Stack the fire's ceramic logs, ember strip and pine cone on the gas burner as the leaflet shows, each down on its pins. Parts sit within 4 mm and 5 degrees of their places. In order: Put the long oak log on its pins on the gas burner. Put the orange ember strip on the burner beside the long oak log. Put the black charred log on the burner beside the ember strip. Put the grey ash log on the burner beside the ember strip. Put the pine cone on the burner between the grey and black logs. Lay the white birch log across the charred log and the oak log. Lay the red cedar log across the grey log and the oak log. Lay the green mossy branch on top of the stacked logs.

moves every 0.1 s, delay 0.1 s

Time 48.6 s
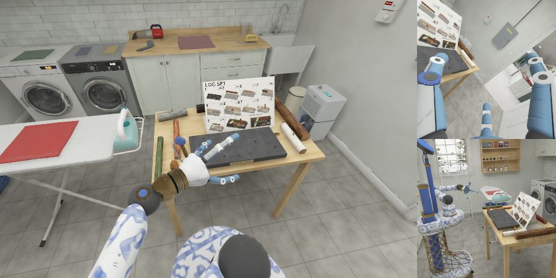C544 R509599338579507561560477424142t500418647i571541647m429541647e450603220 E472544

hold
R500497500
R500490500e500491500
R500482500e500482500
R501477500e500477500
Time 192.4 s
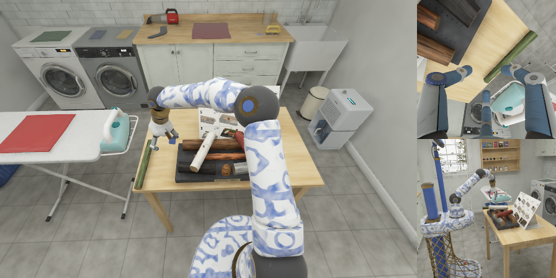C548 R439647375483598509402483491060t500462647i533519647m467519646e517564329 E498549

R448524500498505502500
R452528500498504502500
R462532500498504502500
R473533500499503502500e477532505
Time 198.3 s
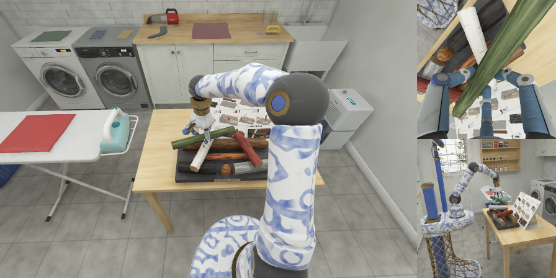C548 R497639378503599510472492596035t500468647i519512644m481512644e534544309 E498549

R549506502501518498500
R541511501501515498500
R527514501501510498500
R514513501501506499500
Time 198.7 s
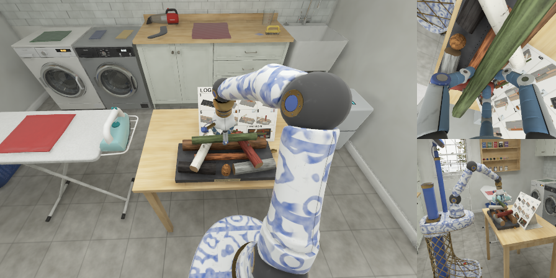C548 R515643379508599510494490599035t500468647i519512644m481512644e537542307 E498549

R504508500
R501503500500501500500
hold
hold
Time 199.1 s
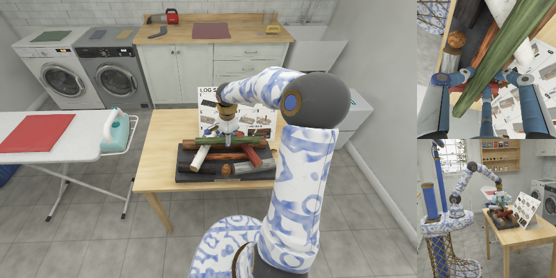C548 R516646379508599510497490599035t500468647i519512644m481512644e538543308 E498549

R498502500501500499500
R497506500
R498508500
R500508500
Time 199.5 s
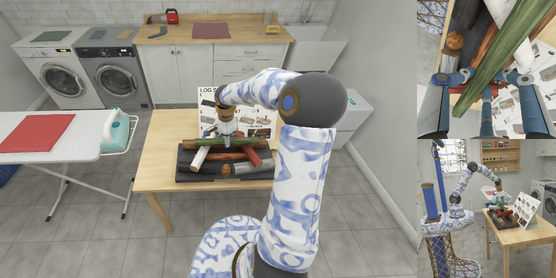C548 R515649379509599511497489599035t500468647i519512644m481512644e537544309 E498549

R500507500
R499507500
R500508500
R500507500501500500500
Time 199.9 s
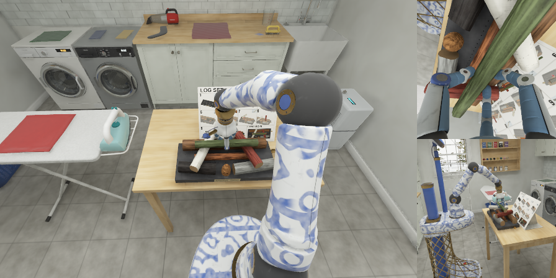C548 R515652379509599511497489599035t500468647i519512644m481512644e537545310 E498549

hold
hold
hold
R500501500t500515495i498495499m500492499
Rt500505499i500497500m500497500
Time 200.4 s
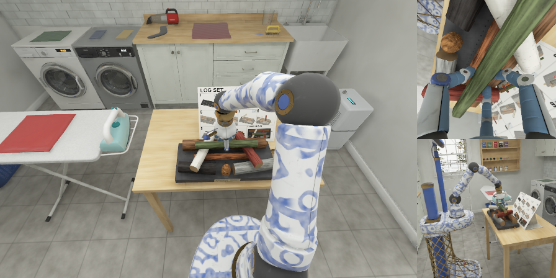C548 R515653379509599512497488599035t500468647i519512644m481512644e536545311 E498549

Rt500499500i501500500m499500500
Rt500498500i502500500m499500500
Rt500498500i502500500m498500500
Rt500498500i503500500m497501500
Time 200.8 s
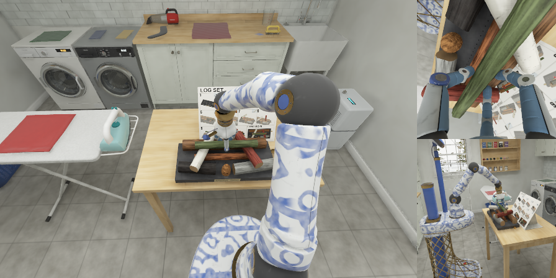C548 R515653379509599512497488599039t500465647i520513645m480514645e536545311 E498549

Rt500495499i508503500m492503500
Rt500495499i510505501m489505501
Rt500498500i509504502m491504502
Rt500501500i506503501
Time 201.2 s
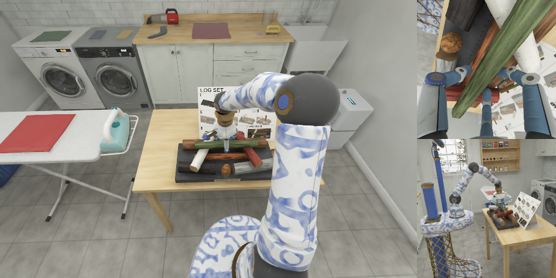C548 R515653379509599512497488599056t500461647i530517646m470518646e536545311 E498549

Ri503501501
hold
Rm499500500
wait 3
R501492499t500495500i505503500m495503500
R501484499t500489500i510506500m490506500
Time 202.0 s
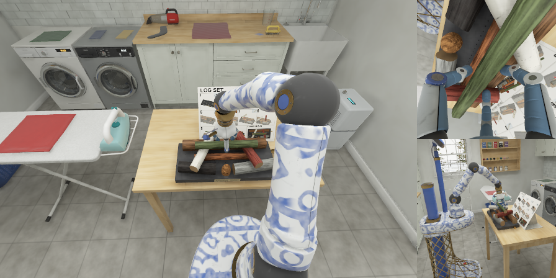C548 R515653379509599512497488599058t500462647i532518647m468518646e537544310 E498549

R500475499502500501500t500485500i513508500m487508500
R501467499504500502500t500489500i510506500e505487478
R506459495508500504500
R510455490511499505500
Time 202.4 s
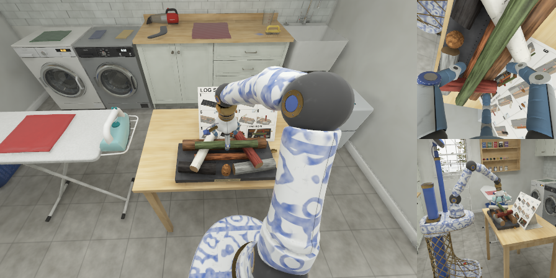C548 R516640379507598517497483599087t500448647i544526647m456526647e538538299 E498549

R514459485511499505500
R517468483509499505500
R517480486506499503500
R513490489503500502500
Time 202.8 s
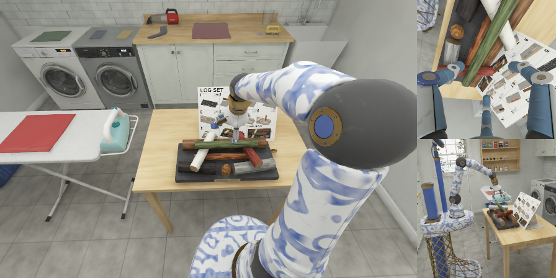C548 R522624373499595532498468595089t500447647i545526647m455526646e535531279 E498549

R507496494501500501500
hold
hold
hold
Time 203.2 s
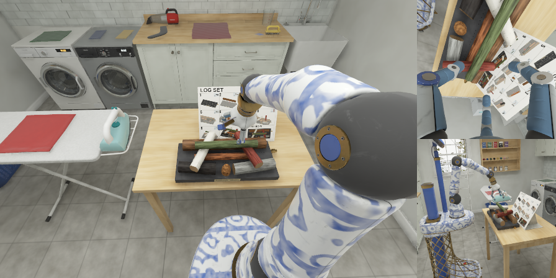C548 R524623371498594534498466594089t500447647i545526647m455526646e534530276 E498549

hold
hold
hold
hold
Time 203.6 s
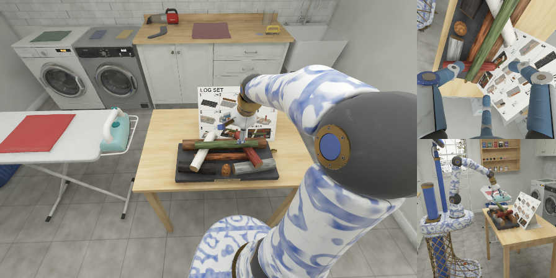C548 R524623371498594534498466594089t500447647i545526647m455526646e534530276 E498549

hold
hold
hold
hold
